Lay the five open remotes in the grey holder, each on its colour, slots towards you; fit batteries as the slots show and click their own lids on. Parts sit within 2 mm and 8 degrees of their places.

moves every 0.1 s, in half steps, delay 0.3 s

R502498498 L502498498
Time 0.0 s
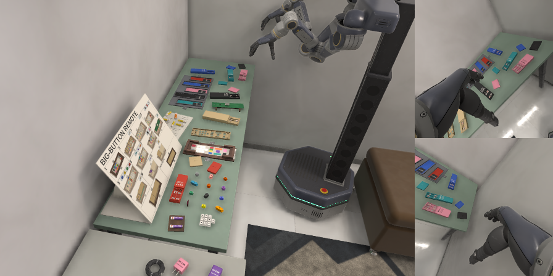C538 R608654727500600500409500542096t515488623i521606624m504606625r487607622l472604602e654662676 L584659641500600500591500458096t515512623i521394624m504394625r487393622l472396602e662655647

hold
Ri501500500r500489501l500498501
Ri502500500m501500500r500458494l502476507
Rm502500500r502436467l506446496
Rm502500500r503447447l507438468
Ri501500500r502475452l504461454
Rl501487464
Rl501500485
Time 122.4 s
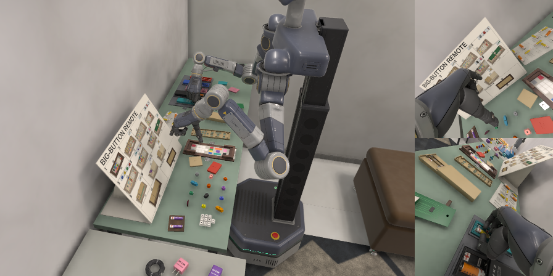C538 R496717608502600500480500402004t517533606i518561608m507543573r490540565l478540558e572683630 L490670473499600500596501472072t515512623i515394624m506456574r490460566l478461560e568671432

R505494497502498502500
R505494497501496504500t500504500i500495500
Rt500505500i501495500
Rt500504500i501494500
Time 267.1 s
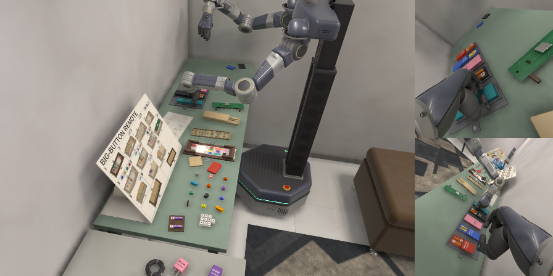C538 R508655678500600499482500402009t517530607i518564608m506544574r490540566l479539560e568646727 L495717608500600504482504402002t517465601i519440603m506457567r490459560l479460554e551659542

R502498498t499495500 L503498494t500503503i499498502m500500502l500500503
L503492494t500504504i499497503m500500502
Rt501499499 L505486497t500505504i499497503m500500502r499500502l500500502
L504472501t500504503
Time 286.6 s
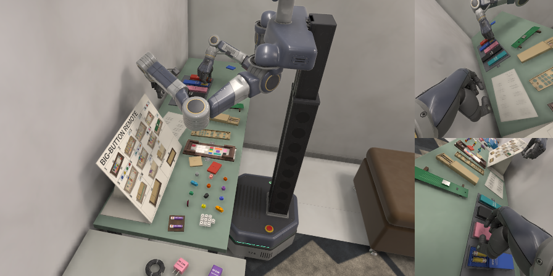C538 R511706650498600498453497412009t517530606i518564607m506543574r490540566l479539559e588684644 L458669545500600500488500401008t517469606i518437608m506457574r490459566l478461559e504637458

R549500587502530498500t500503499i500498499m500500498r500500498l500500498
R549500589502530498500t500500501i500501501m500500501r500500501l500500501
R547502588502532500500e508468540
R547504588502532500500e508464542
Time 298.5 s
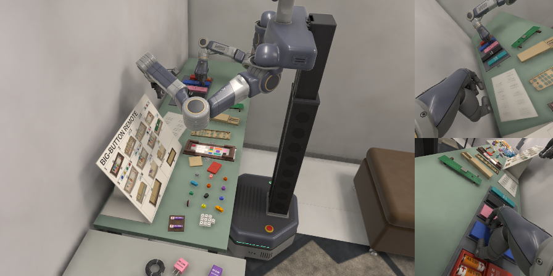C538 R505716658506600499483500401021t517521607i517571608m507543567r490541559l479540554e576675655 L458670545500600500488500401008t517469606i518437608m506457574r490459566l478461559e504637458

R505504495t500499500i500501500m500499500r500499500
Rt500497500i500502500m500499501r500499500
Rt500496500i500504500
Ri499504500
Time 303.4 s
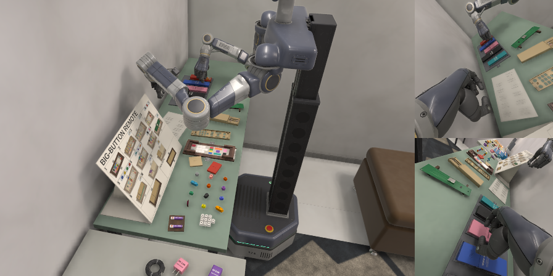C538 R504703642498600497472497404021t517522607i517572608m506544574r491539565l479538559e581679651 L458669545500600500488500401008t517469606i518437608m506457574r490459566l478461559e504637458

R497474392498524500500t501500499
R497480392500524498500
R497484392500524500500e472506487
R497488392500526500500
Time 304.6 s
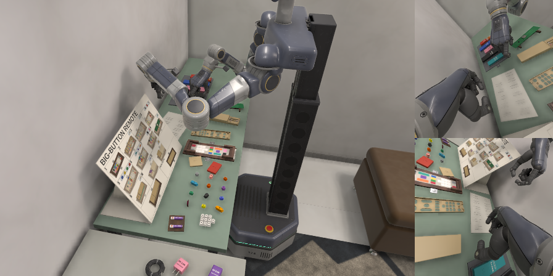C538 R499692570498600498421497439028t516517606i516577608m506544574r491540566l479539560e561688631 L458669545500600500488500401008t517469606i518437608m506457574r490459566l478461559e504637458

R515514389500536500500
R519514392500536500500
R524514395500536500500
R528516397500536500500
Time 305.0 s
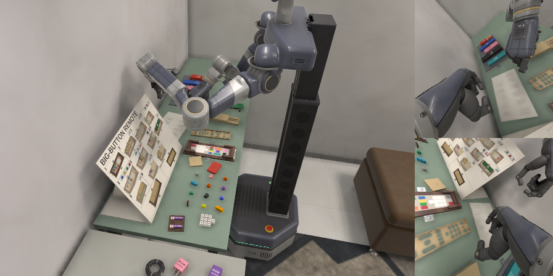C538 R500693549498600499408497460028t516517606i516577608m506544574r491540566l479539560e545685617 L458670545500600500488500401008t517469606i518437608m506457574r490459566l478461559e504637458

R530520399500536500500
R531522404500536500500e488478423
R535522408500536500500e496476424
R536526410498538500500e506478424
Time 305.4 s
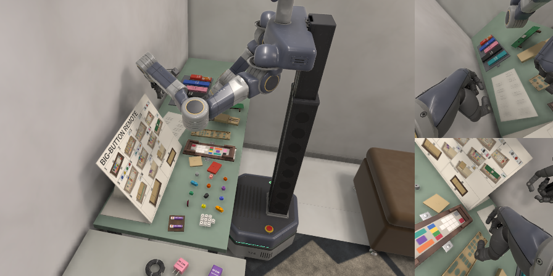C538 R505697527498600500401498487028t516517606i516577608m506544574r491540566l479539560e536680594 L458670545500600500488500401008t517469606i518437608m506457574r490459566l478461559e504637458

R538530413498538500500
R538532415500536500500
R537536417500536500500
R534538424500532500500
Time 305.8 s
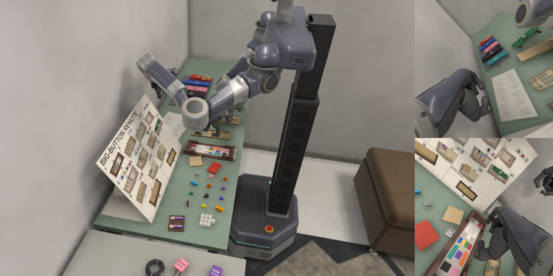C538 R513702505498600500402498520028t516517606i516577608m506544574r491540566l479539560e538673570 L458670545500600500488500401008t517469606i518437608m506457574r490459566l478461559e504637458

R529538434500528500500
R520536452500518500500
R509530471500508500500
R502520486
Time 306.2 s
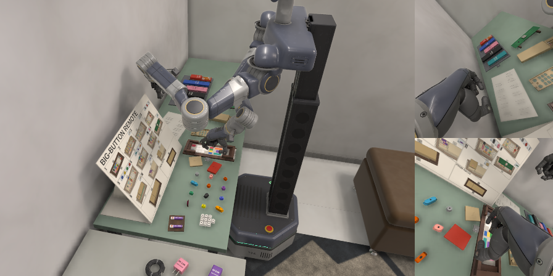C538 R519708490498600501409498541028t516517606i516577608m506544574r491540566l479539560e549664551 L458670545500600500488500401008t517469606i518437608m506457574r490459566l478461559e503637458

R499508492
hold
hold
R499520496
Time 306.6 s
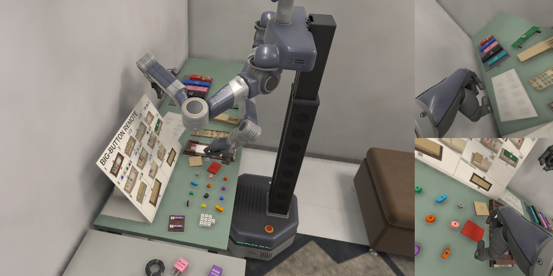C538 R521713485498600501412498547028t516517606i516577608m506544574r491540566l479539560e553662547 L458670545500600500488500401008t517469606i518437608m506457574r490459566l478461559e503637458

R498536498
R498536498
R501530496t500504500i500496500
R501520494t501505500i501495500
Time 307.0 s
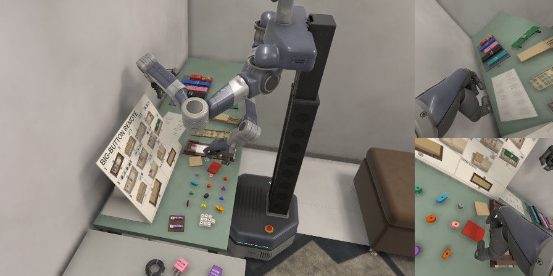C538 R521716486498600501412498547028t516517606i516577608m506544574r491540566l479539560e553662547 L458670545500600500488500401008t517469606i518437608m506457574r490459566l478461559e503637458

R501512494i501495500
Ri501495500
Rt499498500i500499499
Rt499501499i500497498m500500498r500500499l500500498
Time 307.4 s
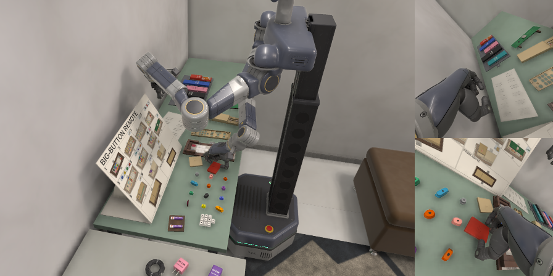C538 R521720486498600501411498546022t517521606i517573608m506544574r491540566l479539560e554663547 L458670545500600500488500401008t517469606i518437608m506457574r490459566l478461559e503637458

Rm500500497r500500497
Rt500503499m500500497l501500497
Ri500497500m500500497r500500497
Rm500500497r500500497l501500498
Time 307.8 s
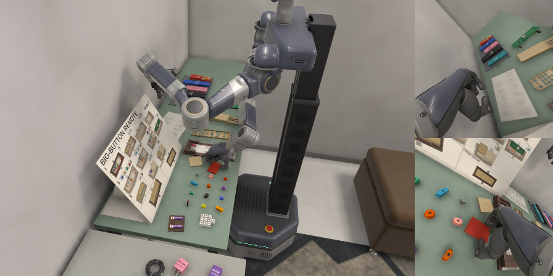C538 R521720486498600501411498546023t516520606i517572607m506544573r491540565l479539559e554663547 L458670545500600500488500401008t517469606i518437608m506457574r490459566l478461559e503637458

R501502494m500500497l500500498
R501500494
R501486494m500500498r499501498l500501498
R498470498
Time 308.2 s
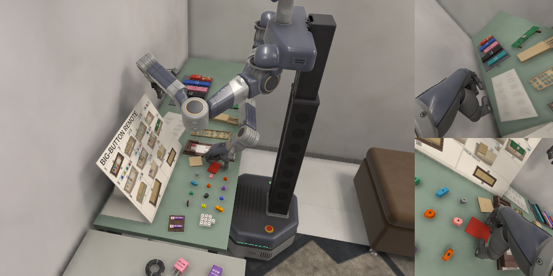C538 R521720486498600501411498546022t516521606i517573608m507544569r491540561l479539556e554663547 L458670545500600500488500401008t517469606i518437608m506457574r490459566l478461559e503637458

R494458513500496500500
R485454534500490500500
R468462562500480500500e428546598
R455474582500470500500e428552624
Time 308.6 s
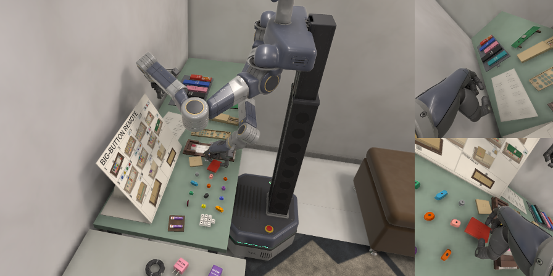C538 R520713487498600501411498545022t516521606i516573608m507544567r490541559l479540554e551664549 L458670544500600500488500401008t517469606i518437608m506457574r490459566l478461559e503637458

R452482590500464500500e442554639
R452486590500464500500
R454488590500464500500
R455490592498462500500
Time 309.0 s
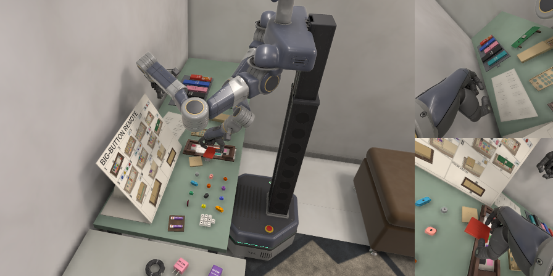C538 R512707502498600500405498530022t517521606i516573608m507544567r490541559l479540554e539674571 L458670545500600500488500401008t517469606i518437608m506457574r490459566l478461559e503637458

R455492594498462500500
R457494595500462500500e532532632
R459496595500462500500e546526622
R463496597500464500500e562524609
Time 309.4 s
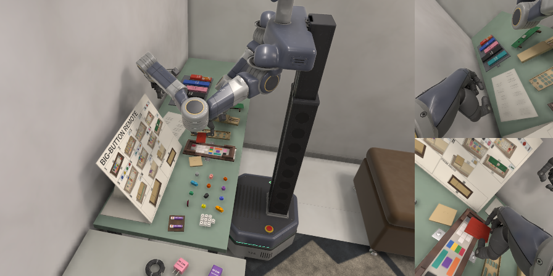C538 R500704527499600498400499498022t517521606i516573608m507544567r490541559l479540554e539683597 L458669545500600500488500401008t517469606i518437608m506457574r490459566l478461559e504637458

R466498600500466500500e572522594
R468502602500466500500e571514580
R474504605500466500500e564508569
R479504606500468500500
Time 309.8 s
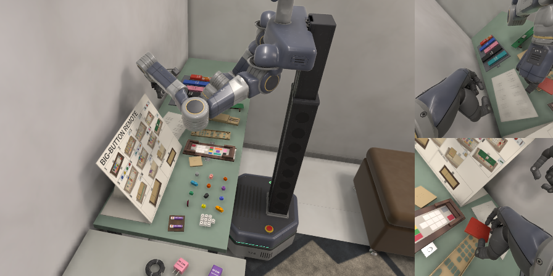C538 R492703549500600496405499470022t517521606i516573608m507544567r490541559l479540554e551688618 L458669545500600500488500401008t517469606i518437608m506457574r490459566l478461559e504637458

R483504607500470498500
R489504610500470498500
R495506609502472498500
R502506608502474498500
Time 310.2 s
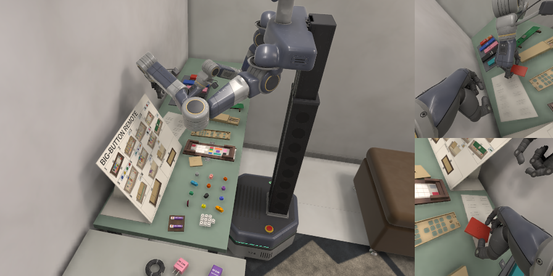C538 R488703569501600495414498450022t517521606i516573608m507544567r490541559l479540554e564689629 L458670545500600500488500401008t517469606i518437608m506457574r490459566l478461559e504637458

R507506608500476498500e514476553
R512506607500476498500e510472554
R516506608500476498500e504470549
R518506604500476498500e501468549
